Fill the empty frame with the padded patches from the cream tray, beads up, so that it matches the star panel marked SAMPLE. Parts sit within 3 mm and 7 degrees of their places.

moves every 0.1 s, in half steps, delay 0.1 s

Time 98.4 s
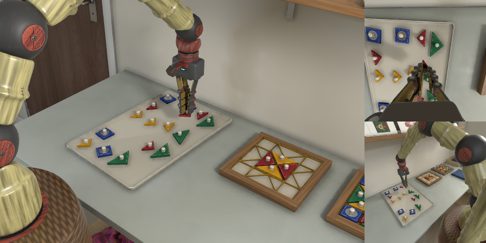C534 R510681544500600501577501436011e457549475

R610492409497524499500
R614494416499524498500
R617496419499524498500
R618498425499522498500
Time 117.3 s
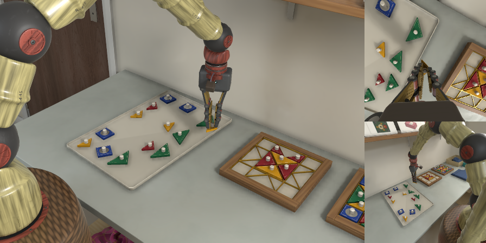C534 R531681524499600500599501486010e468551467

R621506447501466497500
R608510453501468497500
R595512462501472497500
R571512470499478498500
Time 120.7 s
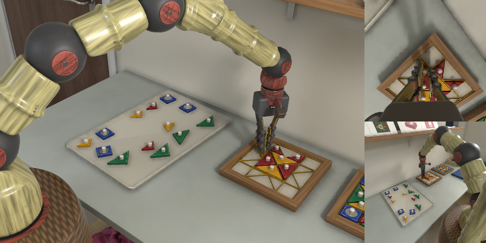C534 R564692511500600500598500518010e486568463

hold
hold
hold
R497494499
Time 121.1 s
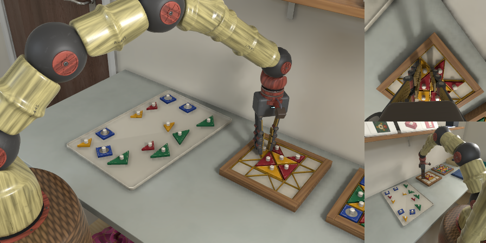C534 R564692511500600500598500518024e486568463

R497480499
R493464500
R474456508
R445460519500502500500
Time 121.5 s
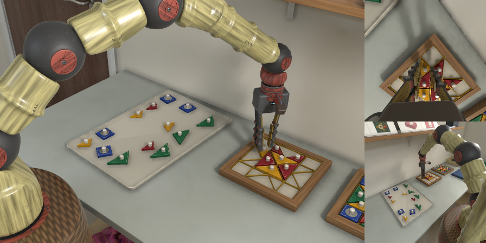C534 R562687512500600500598500518024e484564463

R417468533500504500500
R397474544500504500500
R381480552500506500500
R374482556501508502500
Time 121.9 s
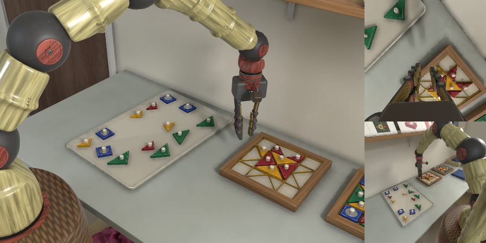C534 R543682520501600500599499515024e472554466

R372486560501508502500
R372490560499508503500
R371494563499508503500
R374496563501508502500
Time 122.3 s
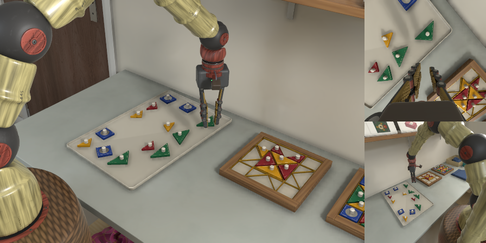C534 R517681533501600500600499509024e458547471

R376498567501508502500
R377500568501508502500
R378504570501508502500
R380508572501508502500
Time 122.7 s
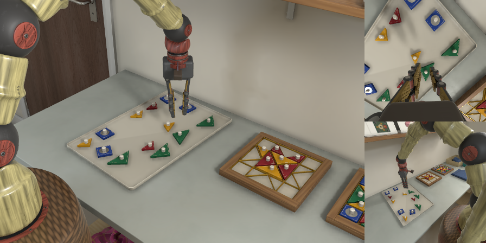C534 R492681547501600500600499504024e446545478

R387510572501508502500
R395514569501506502500
R410520559502506503500
R425524549502506503500
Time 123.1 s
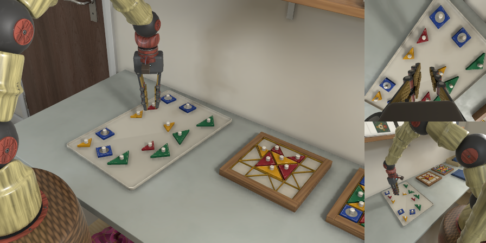C534 R470685561501600499600499499024e436548486

R448526534
R467528522501502502500
R485528510
R494528502
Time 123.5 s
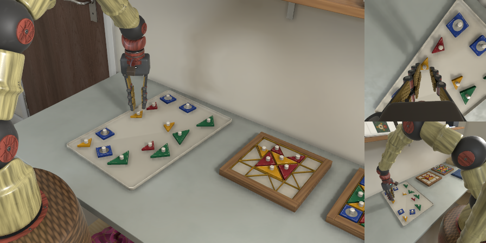C534 R462691567500600499600500496024e433552491

R501524497
R501516497
R501508497
hold
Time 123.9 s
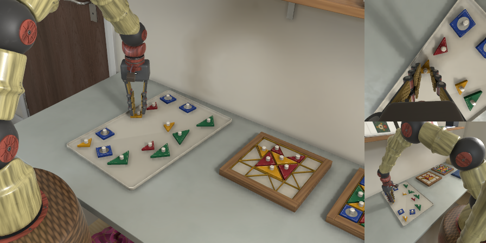C534 R462696567500600500600500496024e434555493

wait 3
R499496498
R499496498500500500484
Re505500511
hold
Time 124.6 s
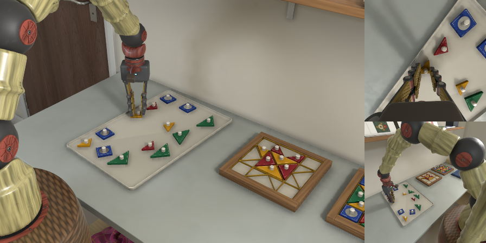C534 R462696567500600500600500496024e434554493

hold
hold
hold
hold
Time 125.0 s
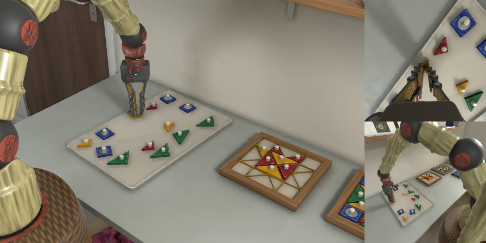C534 R462696567500600500600500496011e434554493

hold
R501486497
R501466497
R511452491502502499500
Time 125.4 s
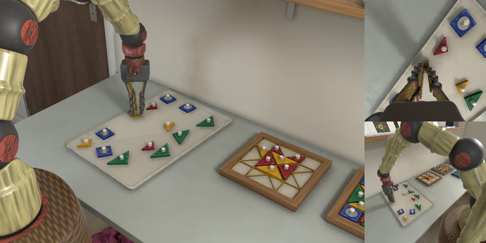C534 R462693567500600500600500496010e434553492

R529450474502504499500
R553458453500508500500
R576464441498512501500
R592470428498518501500
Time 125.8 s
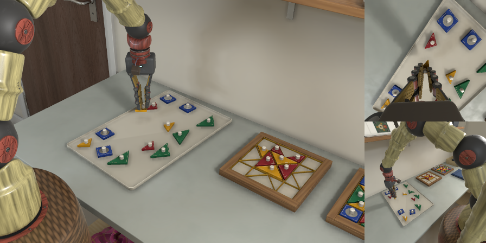C534 R471685559500600500600500491010e438547485

R602476419500522500500
R608480413500524500500
R609484412499524498500
R611488413499524498500
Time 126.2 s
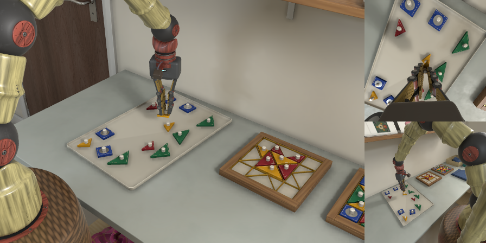C534 R493681543499600501597501475010e447543475

R609492412499524498500
R609494412499524498500
R612496412499524498500
R612500412499524498500
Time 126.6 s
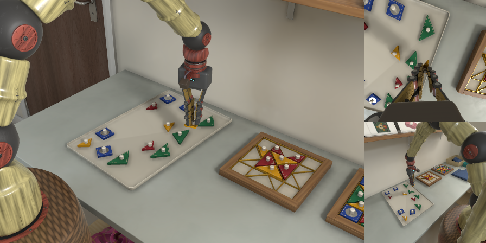C534 R516681526499600501591501460010e458544467

R612502412499524498500
R607506415499524498500
R605508419499526498500
R593510427499524498500
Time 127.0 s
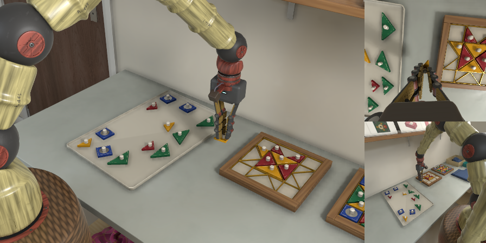C534 R538682509499600501583501444010e470548459

R580512436499520498500
R561512451499514498500
R541510468498510497500
R521506484
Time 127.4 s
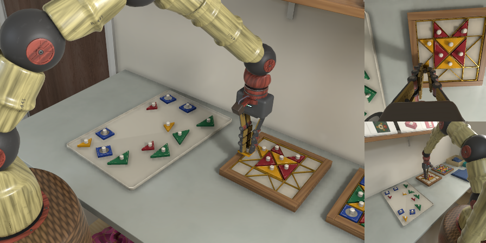C534 R552685498499600500576501435010e478553455

R506500494499502498500
hold
R499496498
hold
R499500498
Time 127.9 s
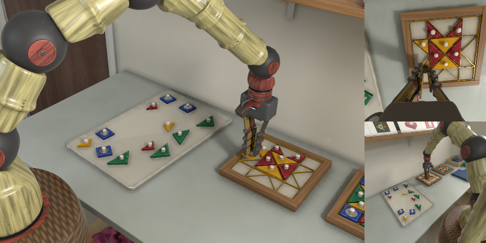C534 R553685497500600500576500435010e478553455

R500510500
R500522500
R499526498
R499520498
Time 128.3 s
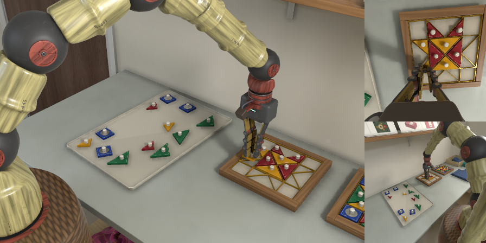C534 R553689498500600500576500435010e480556456

R499512498
R499508498
hold
hold
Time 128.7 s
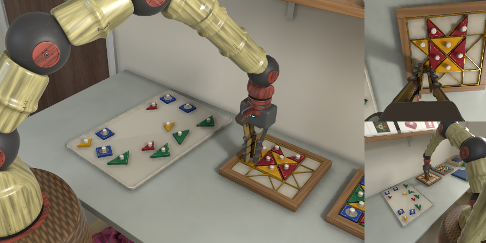C534 R553692497500600500576500435010e480557456

hold
R499498498500500500513
hold
hold
hold
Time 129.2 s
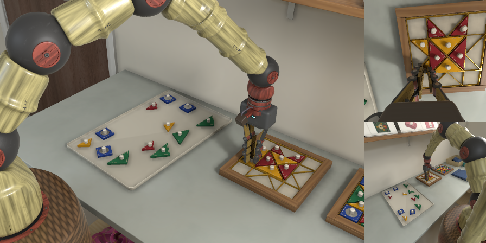C534 R553692497500600500576500435015e481557456

hold
hold
R497486499
R497470499
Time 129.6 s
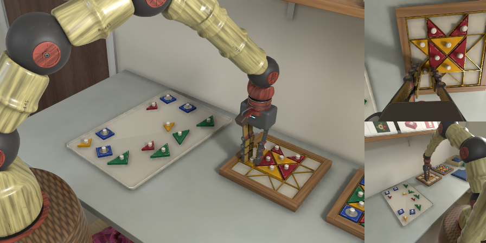C534 R553692497500600500576500435024e480557456

R487458509
R468460524
R444466546500502500500
R426472565500504500500
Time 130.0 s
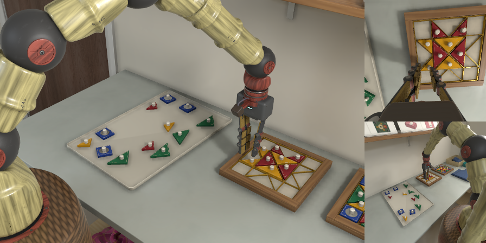C534 R548685502500600500575500434023e475551457

R410478578500506500500
R402482588500508500500
R398486593501508502500
R399488597501508502500
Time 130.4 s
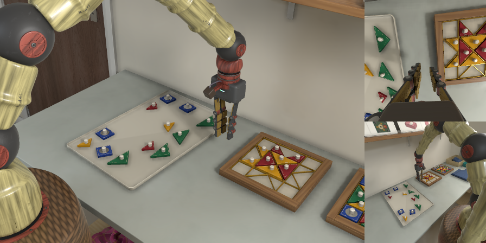C534 R529681520501600500572499430024e464547465

R400492596501508502500
R402494598501508502500
R404496598501508502500
R407500602501508502500
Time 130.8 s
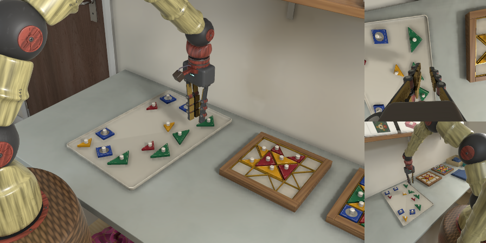C534 R508680540501600499568499426024e454547475

R409504602503508501500
R410506604503508501500
R414508602503508501500
R417512600501508502500
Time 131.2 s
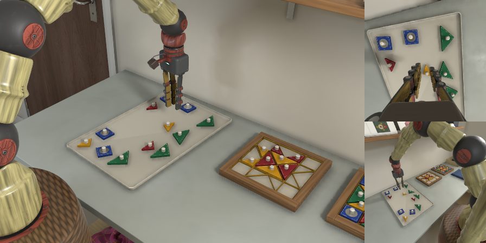C534 R490682562501600499563499423024e446552486

R428516590501508502500
R441522577503508501500
R456524557
R470526539503504501500
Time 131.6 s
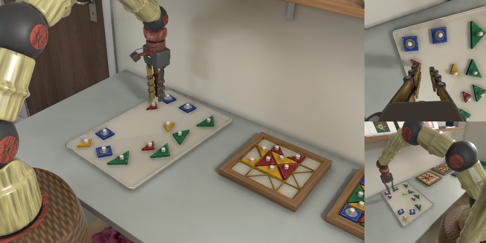C534 R477687578501600499559499419024e441560496

R484526520
R494528506
R500526500
R501520497
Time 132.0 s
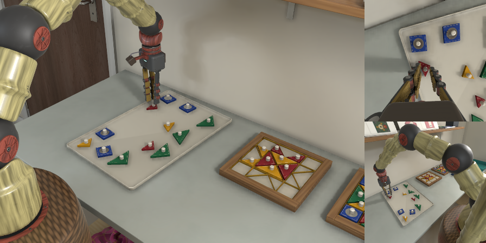C534 R475694581500600499558499419024e440564500

R501512497
hold
hold
hold
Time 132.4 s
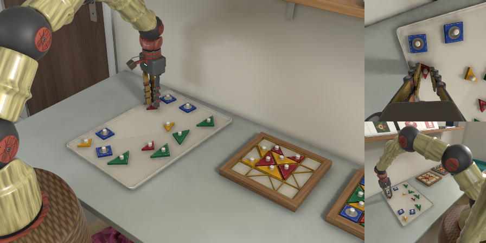C534 R475696581500600500558499419024e441565500

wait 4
R499496496
hold
hold
hold
R501496497500500500485
hold
hold
hold
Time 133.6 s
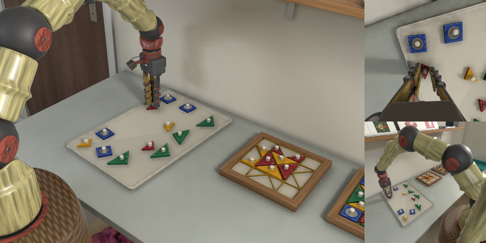C534 R475696581500600500558499419024e441565500

hold
hold
hold
hold
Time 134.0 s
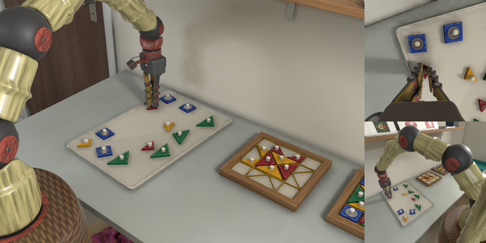C534 R475696581500600500558499419011e441565500

R499486498501500502497
R501466497501500502497
R508452487500496500497
R519450466500490500497
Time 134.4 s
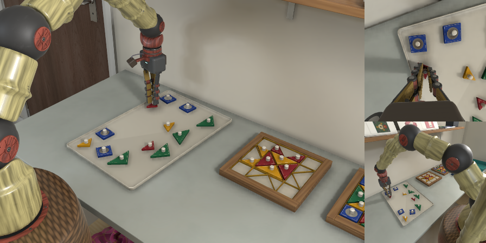C534 R476691580500600500559500419011e441562498

R534458442500476500497
R549464422500462500497
R563470406500448500497
R570476395500438500497
